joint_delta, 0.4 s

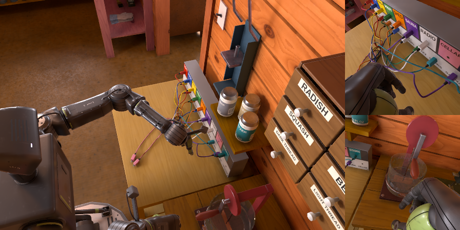R joints 120 74 -90 134 -95 77 -95, 395 -214 255, 9 36 -93, 97 -24 0, 12, tips 15 28 125, 15 65 125, 6 44 74, -10 41 66, -22 39 59. L joints 90 18 -86 80 61 -102 141, 589 88 114, 23 -28 -93, -25 -94 22, 15, tips 15 -25 124, 15 -67 125, 7 -44 74, -10 -40 66, -21 -39 59. Torso joints 285. Base. Camera 326 -481 1125, 19 59 -78, 96 -29 1

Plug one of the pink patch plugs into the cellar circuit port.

R476500525500497507499501t500499500i499501500m500500500r500500500l500500500 L507627492700480559426491t500497501i500501500m500500500r500500500l500500501 B500500500
